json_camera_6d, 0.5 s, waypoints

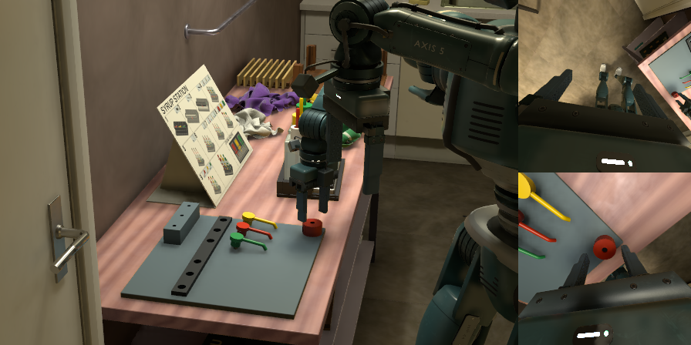R 121 89 1906, -1 92 39, 73 -26 63, 58. L 128 -5 1166, 0 92 39, -33 -37 87, 110. Base. Camera 884, 0 -92 -39
{"right": {"position": [0.121, 0.089, 1.906], "rotation": [-0.685, -0.286, 0.670, 0.729, -0.261, 0.633], "gripper": 0.058}, "left": {"position": [0.128, -0.005, 1.166], "rotation": [-0.945, 0.123, -0.302, -0.326, -0.367, 0.871], "gripper": 0.110}, "base": [0.000, 0.000, 0.000]}

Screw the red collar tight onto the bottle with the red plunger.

{"right": {"position": [0.122, 0.122, 1.920], "rotation": [-0.685, -0.286, 0.670, 0.729, -0.262, 0.632], "gripper": 0.058}, "left": {"position": [0.128, -0.005, 1.166], "rotation": [-0.945, 0.124, -0.302, -0.326, -0.367, 0.871], "gripper": 0.110}, "base": [0.000, 0.000, 0.000]}
